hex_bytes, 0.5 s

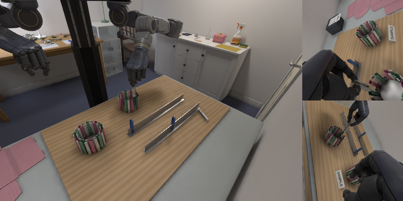R -368 224 422, 0 100 0, 100 0 6, 14, tips 15 26 124, 15 68 125, 7 44 74, -10 41 66, -21 39 59. L -60 306 510, -1 100 -3, 25 3 97, 0, tips 15 -36 123, 17 -56 125, 6 -44 65, -10 -41 57, -21 -40 52. Base. Camera 473, 3 61 79, 100 -4 0

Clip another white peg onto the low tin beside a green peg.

7FE7FC801800800800D8E800800800800800800800800800800800800800800800A066B780F82E80E9B9FFF8008008008008008008017F27ED800800800800800800800800800
